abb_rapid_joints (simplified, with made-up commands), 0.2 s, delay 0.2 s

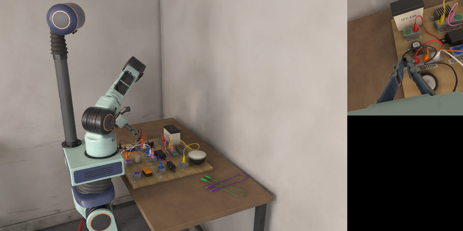R joints -39 60 47 109 81 -73 -36, 325 447 79, 64 0 -77, 0 -100 0, 11. Torso joints 451. Base. Camera -200 -1309 873, 38 86 -35, 91 -41 -1
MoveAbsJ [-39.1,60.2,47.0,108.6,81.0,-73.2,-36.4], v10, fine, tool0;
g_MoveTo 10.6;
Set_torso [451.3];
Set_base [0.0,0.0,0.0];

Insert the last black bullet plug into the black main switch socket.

MoveAbsJ [-40.0,61.9,45.8,108.0,79.7,-73.0,-35.2], v50, fine, tool0;
g_MoveTo 0.0;
Set_base [-0.1,0.1,0.0];
